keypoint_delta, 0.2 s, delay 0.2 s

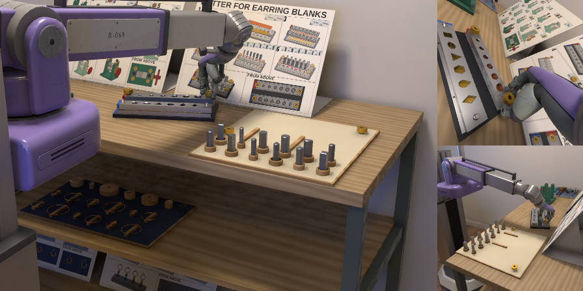R -18 573 1844, 0 100 2, -48 -2 88, 30, tips 15 25 122, 24 70 123, 6 70 123, -9 31 78, -19 32 70. Base. Camera 626, 0 37 93, 100 -1 0

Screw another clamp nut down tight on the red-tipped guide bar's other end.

R505499502515501524470500472t500500500i500500500m500500500r500500499l500500500 B500500500
